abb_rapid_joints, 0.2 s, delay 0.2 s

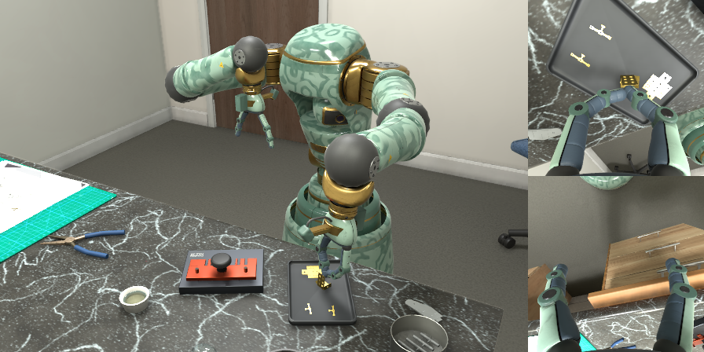R joints 102 11 -66 106 95 -113 6, 356 38 79, 0 0 -100, 0 100 0, 83, tips 0 -50 96, 0 49 97. L joints 106 44 -77 36 83 -93 66, 558 394 30, 13 -5 -99, -27 -96 1, 0, tips 0 12 97, 0 4 91. Torso joints 149. Camera 999 718 457, -63 -64 -45, -70 71 -3
T_ROB_R: MoveAbsJ [102.1,10.8,-66.3,106.1,95.3,-113.0,6.1], vmax, fine, tool0;
T_ROB_R: g_MoveTo 83.2;
T_ROB_R: Set_thumb [0.0,-49.5,96.4];
T_ROB_R: Set_index [0.0,49.0,96.9];
T_ROB_L: MoveAbsJ [106.2,43.8,-77.2,35.6,83.0,-92.9,65.8], vmax, fine, tool0;
T_ROB_L: g_MoveTo 0.0;
T_ROB_L: Set_thumb [0.0,11.8,97.0];
T_ROB_L: Set_index [0.0,3.7,91.1];
Set_torso [149.3];

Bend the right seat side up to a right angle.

T_ROB_R: MoveAbsJ [102.1,10.9,-66.3,106.2,95.3,-112.9,6.1], vmax, fine, tool0;
T_ROB_L: MoveAbsJ [107.4,43.4,-77.1,34.8,82.6,-94.1,65.5], vmax, fine, tool0;
T_ROB_L: Set_index [0.0,6.9,89.7];
